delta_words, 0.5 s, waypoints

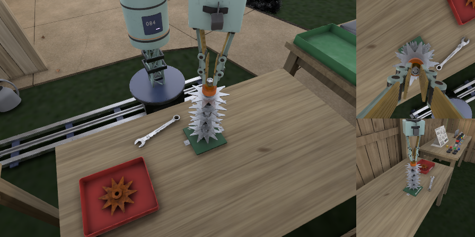R 80 410 483, 0 100 0, -96 0 28, 18. Camera 741, -3 79 62, 100 4 0

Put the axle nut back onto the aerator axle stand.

R right 0 cw 47 close 6
